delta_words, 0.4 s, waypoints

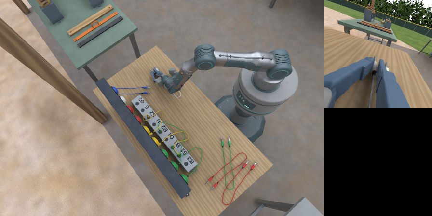R -184 1352 813, -59 35 73, 78 0 63, 11. Base. Camera 1382, -9 93 36, 100 9 0

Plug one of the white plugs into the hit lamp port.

R right 10 up 76 near 14 tipnear 5 ccw 4 tipright 10 close 11 B500500500
